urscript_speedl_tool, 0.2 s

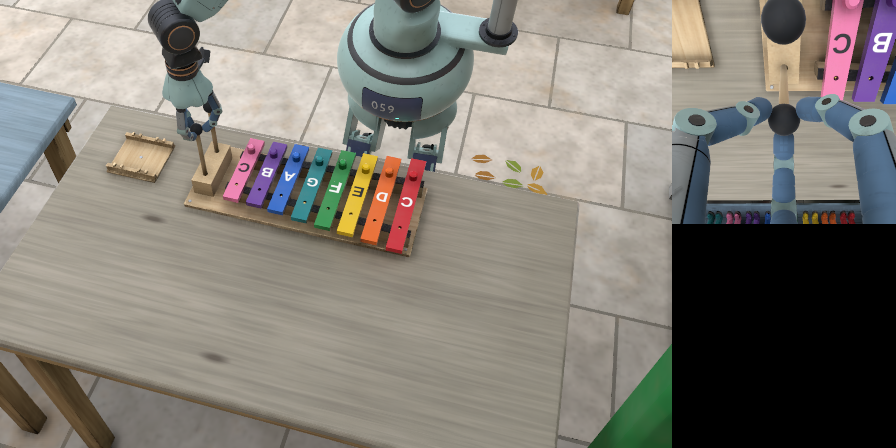R -284 1050 1031, 0 100 0, 70 0 -72, 23, tips 0 -19 146, 17 10 146, -17 9 146. Base. Camera 1235, 0 80 60, 100 0 0

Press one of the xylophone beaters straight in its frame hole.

speedl(in_tool([-0.003, -0.008, 0.000, 0.00, 0.00, 0.00]), a=5)
rq_move(241)
set_thumb([0.000, 0.000, 0.000])
set_index([0.000, 0.000, 0.000])
set_middle([0.000, 0.000, 0.000])
set_base([0.000, 0.000, 0.00])
